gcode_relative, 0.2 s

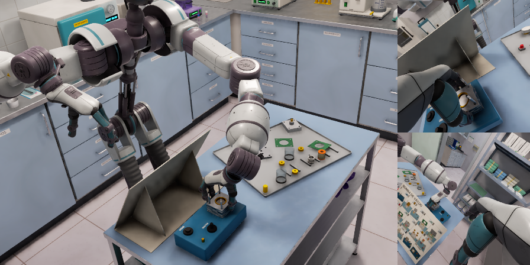R 447 -499 465, -1 1 -100, 94 35 0, 119, tips 21 -14 152, 30 130 154, 6 130 155. L 647 -188 97, 0 0 -100, 100 9 0, 63, tips 21 -16 153, 34 -99 155, 9 -99 155. Base. Camera 1390 -997 1075, -60 60 -53, 74 67 -8

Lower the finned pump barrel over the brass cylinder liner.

T2 G91 G1 X0.0 Y0.0 Z0.0 A0.0 B0.0 C0.0 S63.7
T2 M100 (thumb) 0.1 7.1 0.0
T2 M100 (index) 0.1 -4.0 0.0
T2 M100 (middle) 0.1 -4.0 0.0
